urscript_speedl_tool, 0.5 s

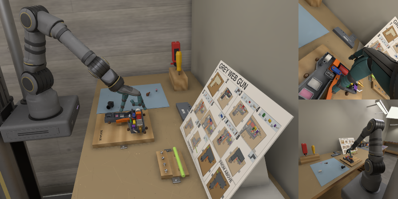R -88 461 916, 2 100 5, 100 -2 5, 59, tips 13 -11 103, 12 84 105, 6 37 62. Base. Camera 535, -2 42 91, 100 6 0

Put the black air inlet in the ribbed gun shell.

speedl(in_tool([0.084, -0.049, -0.017, 0.06, 0.00, -1.27]), a=5)
rq_move(155)
set_thumb([0.000, 0.035, 0.002])
set_index([0.000, -0.042, 0.001])
set_middle([0.000, 0.000, 0.000])
set_base([0.000, 0.000, 0.000])
